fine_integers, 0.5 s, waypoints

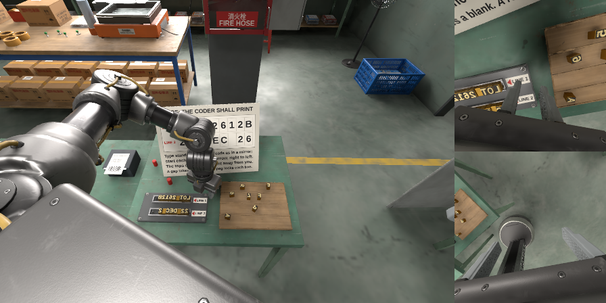R 440 -317 396, 0 0 -100, 0 -100 0, 110. L 406 277 65, 0 0 -100, 1 -100 0, 33. Base. Head 28 50. Camera 118 36 744, 57 30 -77, 47 -88 0
44031,-31718,39566,31410,-3,5,11000,40627,27713,6511,31389,146,-55,3283,0,0,0,4871,8713

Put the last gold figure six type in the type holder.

44060,-31755,39547,31416,-1,2,11000,47514,20602,4743,29979,9540,17,3283,3,5,-5,4853,8715
